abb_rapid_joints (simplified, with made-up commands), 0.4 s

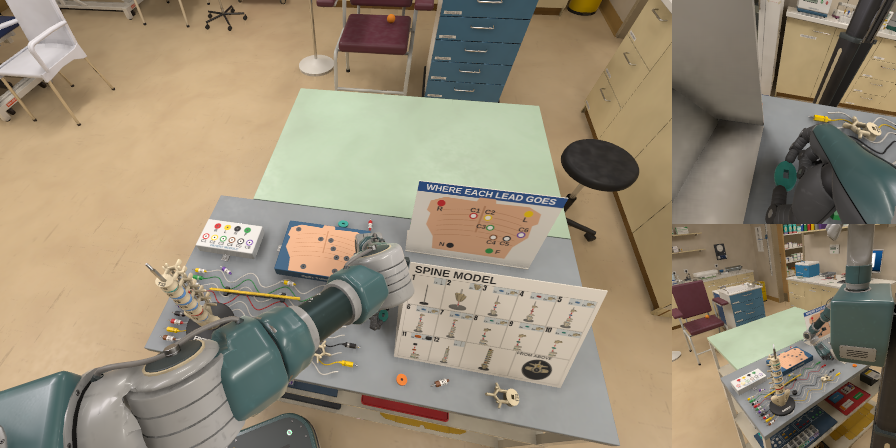R joints 43 60 -94 51 104 -83 -141, 244 -519 21, -30 -30 -90, -71 71 -1, 18, tips 17 24 106, 17 69 108, 6 45 65, -10 42 57, -22 41 52. Torso joints 874. Base. Camera -46 -316 969, 56 -15 -82, -33 -94 -5
MoveAbsJ [42.7,60.3,-94.3,51.4,103.9,-83.4,-140.5], v10, fine, tool0;
g_MoveTo 18.1;
Set_thumb [17.3,23.8,106.4];
Set_index [16.9,69.4,107.6];
Set_middle [6.4,44.5,64.5];
Set_ring [-10.3,41.9,57.4];
Set_little [-21.5,41.0,52.3];
Set_torso [873.7];
Set_base [0.0,0.0,0.0];

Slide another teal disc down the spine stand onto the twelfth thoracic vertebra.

MoveAbsJ [48.9,67.8,-94.5,67.9,102.1,-87.1,-130.6], v200, fine, tool0;
g_MoveTo 14.1;
Set_thumb [16.8,26.3,104.9];
Set_index [17.1,65.4,106.3];
Set_middle [6.5,44.1,64.7];
Set_ring [-10.5,42.2,57.3];
Set_little [-21.1,41.1,52.3];
Set_torso [874.8];
